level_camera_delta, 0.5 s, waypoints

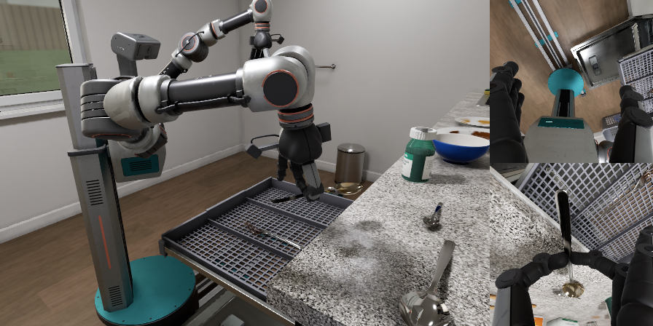R 113 264 542, 18 98 10, -21 -6 98, 1, tips 0 -13 128, 23 91 139, 0 6 130, -23 91 139. L 69 84 1310, 0 100 0, 35 0 -94, 126, tips 0 76 145, 23 -74 147, 0 -74 147, -23 -74 147. Base. Camera 1244, -1 34 94, 100 2 0

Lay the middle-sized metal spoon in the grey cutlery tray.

R505515677504567499499t500501499i500505496m500497498r500505496 L500500500500500500500 B500500500
